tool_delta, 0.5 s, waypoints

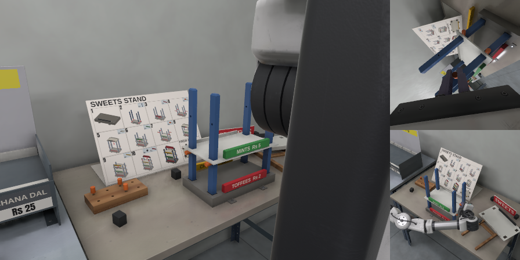R 301 210 892, -94 34 4, 30 86 -41, 13. Base. Camera 457, 0 31 95, 100 -1 0

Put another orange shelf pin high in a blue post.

R495502505500500501488 B500500500
